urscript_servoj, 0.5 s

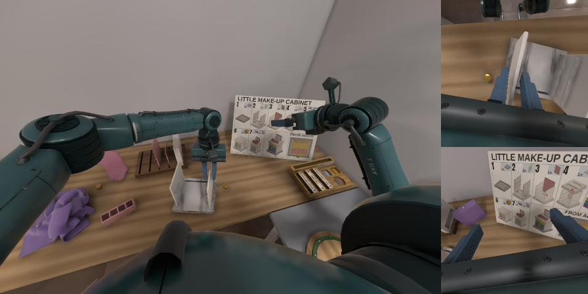R joints 4 44 20 132 -133 81 14, 463 -361 302, 82 7 -56, 8 -100 -1, 110. L joints 88 -5 -105 65 108 -87 50, 417 -63 144, -29 9 -95, 30 95 0, 20. Torso joints 455. Base. Head -15 44. Camera 109 -21 587, 69 -19 -69, -26 -97 0
servoj([0.0700, 0.7734, 0.3456, 2.3098, -2.3227, 1.4127, 0.2444]) # right
rq_move(0) # right
servoj([1.5360, -0.0848, -1.8292, 1.1335, 1.8935, -1.5225, 0.8726]) # left
rq_move(210) # left
set_torso([0.455])
set_base([0.000, 0.000, 0.0000])
set_head([-0.2609, 0.7679])

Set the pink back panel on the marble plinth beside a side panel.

servoj([0.0719, 0.7744, 0.3448, 2.3096, -2.3220, 1.4140, 0.2454]) # right
servoj([1.6461, 0.0124, -1.7235, 1.2007, 1.8789, -1.5686, 0.4433]) # left
rq_move(203) # left
set_head([-0.2589, 0.7676])
